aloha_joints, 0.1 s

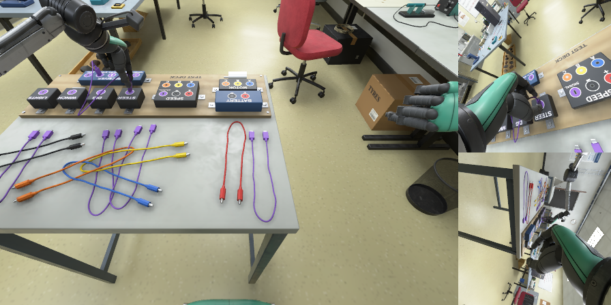R joints 126 102 -115 112 139 -54 -133, 484 -342 133, 80 21 -56, -26 97 0, 12, tips 15 27 124, 15 66 125, 7 43 74, -10 40 66, -21 39 60. L joints 85 44 -63 76 53 -73 38, 687 282 86, -1 1 -100, -99 -16 1, 10, tips 15 -29 124, 15 -64 125, 6 -44 74, -10 -40 66, -21 -39 60. Torso joints 197. Base. Head 0 40. Camera 162 0 399, 64 0 -77, 0 -100 0
[1.475, 0.771, -1.104, 1.335, 0.919, -1.269, 0.662, 0.10, 0.015, -0.029, 0.124, 0.015, -0.064, 0.125, 0.006, -0.044, 0.074, -0.010, -0.040, 0.066, -0.021, -0.039, 0.060, 2.207, 1.788, -2.006, 1.952, 2.426, -0.934, -2.313, 0.13, 0.015, 0.027, 0.124, 0.015, 0.066, 0.125, 0.007, 0.043, 0.074, -0.010, 0.040, 0.066, -0.021, 0.039, 0.060, 0.197, 0.000, 0.000, 0.000, 0.000, 0.697]

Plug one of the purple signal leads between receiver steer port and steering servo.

[1.462, 0.775, -1.106, 1.339, 0.913, -1.258, 0.667, 0.10, 0.015, -0.028, 0.124, 0.015, -0.065, 0.125, 0.006, -0.044, 0.074, -0.010, -0.040, 0.066, -0.021, -0.039, 0.060, 2.207, 1.788, -2.006, 1.952, 2.426, -0.934, -2.313, 0.13, 0.015, 0.027, 0.124, 0.015, 0.066, 0.125, 0.006, 0.043, 0.074, -0.010, 0.040, 0.066, -0.021, 0.039, 0.060, 0.197, 0.000, 0.000, 0.000, 0.003, 0.695]
